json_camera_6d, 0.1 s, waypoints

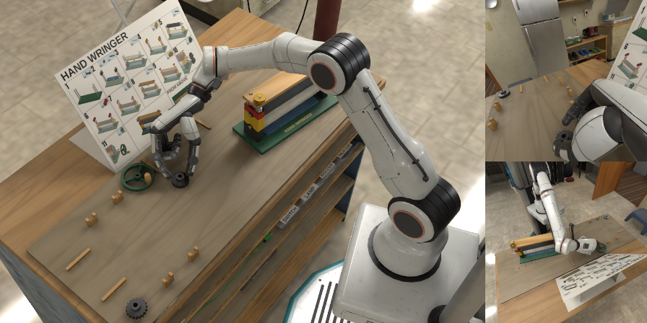R -163 23 1415, 13 98 12, -98 15 -13, 16, tips 22 40 176, 22 93 178, 9 62 106, -14 57 94, -30 56 85. Camera 1172, 1 -63 -78
{"arm": {"position": [-0.163, 0.023, 1.415], "rotation": [0.145, 0.098, -0.985, -0.981, 0.145, -0.129], "gripper": 0.016, "thumb": [0.022, 0.040, 0.176], "index": [0.022, 0.093, 0.178], "middle": [0.009, 0.062, 0.106], "ring": [-0.014, 0.057, 0.094], "little": [-0.030, 0.056, 0.085]}}

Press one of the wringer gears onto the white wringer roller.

{"arm": {"position": [-0.163, 0.031, 1.425], "rotation": [0.140, 0.101, -0.985, -0.982, 0.143, -0.125], "gripper": 0.016, "thumb": [0.022, 0.040, 0.176], "index": [0.022, 0.094, 0.178], "middle": [0.009, 0.062, 0.105], "ring": [-0.014, 0.057, 0.094], "little": [-0.030, 0.055, 0.085]}}
